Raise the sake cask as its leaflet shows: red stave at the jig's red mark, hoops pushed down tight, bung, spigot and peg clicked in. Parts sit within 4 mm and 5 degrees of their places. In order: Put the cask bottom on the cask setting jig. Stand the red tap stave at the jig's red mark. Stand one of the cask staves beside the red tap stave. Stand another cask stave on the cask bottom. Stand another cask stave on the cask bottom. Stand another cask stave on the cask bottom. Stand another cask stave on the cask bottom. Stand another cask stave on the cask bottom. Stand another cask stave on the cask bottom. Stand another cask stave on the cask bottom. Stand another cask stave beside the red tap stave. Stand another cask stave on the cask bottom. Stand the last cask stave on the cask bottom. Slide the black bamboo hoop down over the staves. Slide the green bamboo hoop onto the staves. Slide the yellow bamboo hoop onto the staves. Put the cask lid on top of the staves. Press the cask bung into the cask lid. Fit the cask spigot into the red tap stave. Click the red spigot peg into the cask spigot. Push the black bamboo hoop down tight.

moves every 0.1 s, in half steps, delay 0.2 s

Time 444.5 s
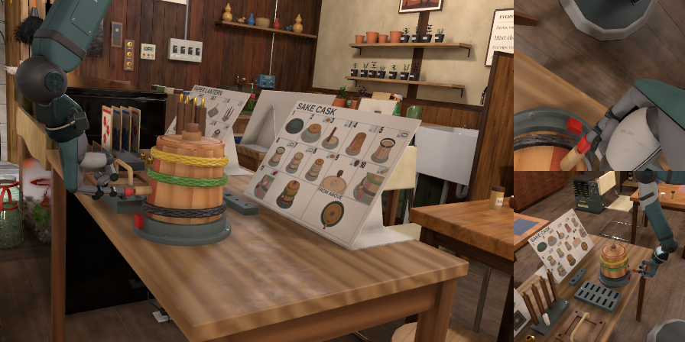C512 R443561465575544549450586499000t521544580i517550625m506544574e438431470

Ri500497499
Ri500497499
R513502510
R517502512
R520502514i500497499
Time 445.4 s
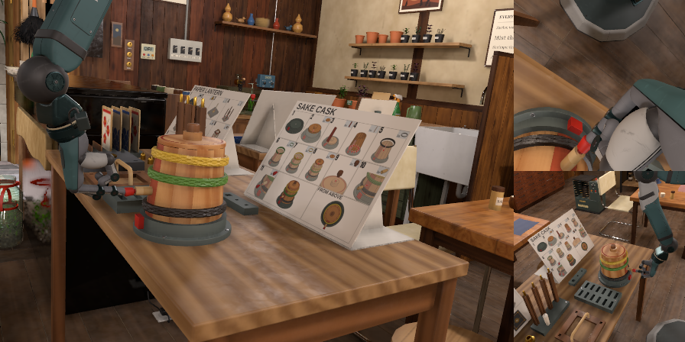C512 R443561465575545549450586498000t521544580i517549625m506544574e438430470

hold
R522504517
R527504522
R527504522i501496498
Ri501495498
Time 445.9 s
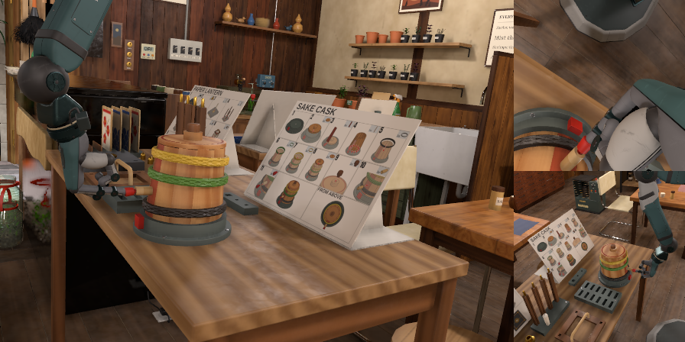C512 R444562465575545549449586498000t521544580i517549625m506544574e438430470

hold
Ri501493498
Ri501495498
Ri501494498
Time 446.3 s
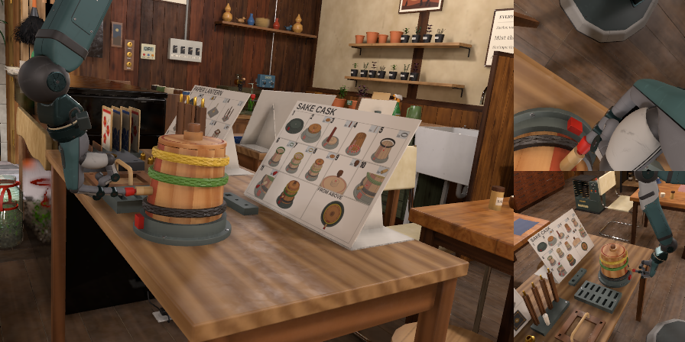C512 R443562465575545549449586498000t521544580i517548625m506544574e438430470

R527504522i501495498
R529504525i501494498
R534506526503500497500i500496499
R533504529
R533504529i500497499
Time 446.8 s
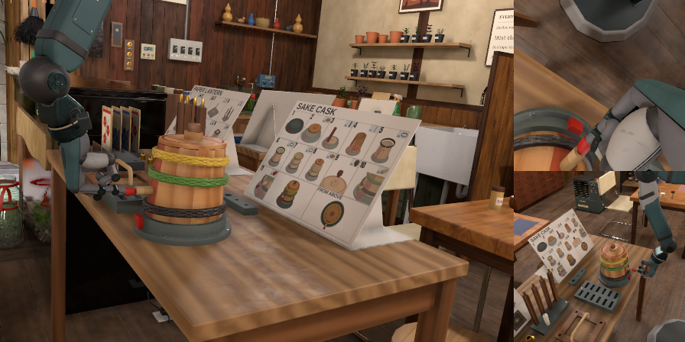C512 R444562465575546548449586497000t521544580i517547624m506544574e438430470

Ri500498499
hold
hold
R531504529
R529502530
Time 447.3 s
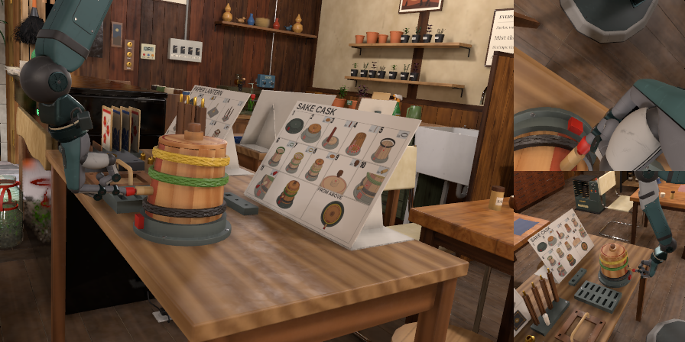C512 R444562465575546548449586497000t521544580i517547624m506544574e438430470

R528502532
hold
R528502532
Ri500499500
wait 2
